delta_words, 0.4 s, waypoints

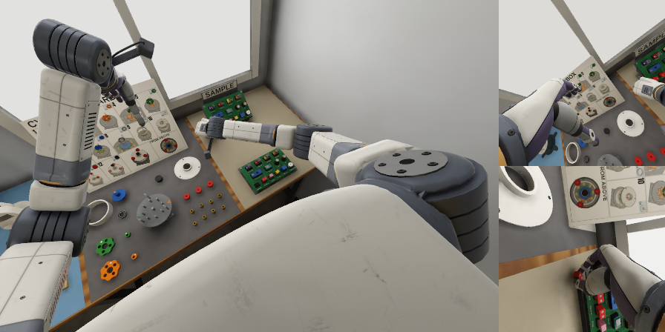R -180 668 565, 17 87 47, -94 0 34, 2, tips 15 34 124, 16 59 126, 6 43 74, -10 40 65, -22 39 59. L -312 353 397, 0 100 0, 53 0 -85, 96, tips 15 12 123, 21 -106 124, 4 -106 125, -13 -107 122, -28 -104 102. Base. Camera 689, 0 86 52, 100 0 0

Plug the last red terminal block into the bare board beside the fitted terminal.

R left 2 up 7 near 4 tipaway 0 close 2t502514496i502488496m501500495r500500496l501501497
